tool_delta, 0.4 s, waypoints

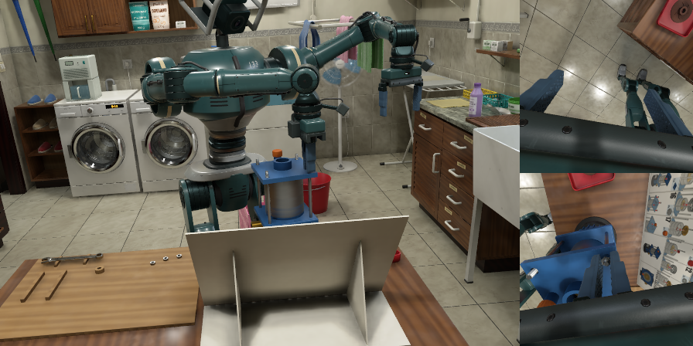R 98 357 1068, 1 100 0, 25 0 -97, 12. L 396 295 1357, 0 100 0, -91 0 -41, 110. Base. Camera 1463, -2 33 95, 100 6 0

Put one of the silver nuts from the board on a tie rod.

R500501501500500490515 L500500500 B500500500
